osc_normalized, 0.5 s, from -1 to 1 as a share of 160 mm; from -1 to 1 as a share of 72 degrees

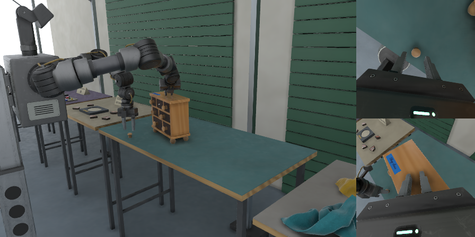R 719 -36 257, 33 70 -64, 91 -42 1, 22. L 518 95 58, 0 0 -100, 58 -81 0, 46. Base. Camera -131 -1437 574, 52 81 -27, 83 -55 -3

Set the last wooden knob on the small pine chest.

[0.002, 0.001, -0.007, 0.000, 0.000, 0.000, 0.61, -0.002, 0.000, -0.011, 0.000, 0.000, 0.000, 0.16, 0.000, 0.000, 0.000]
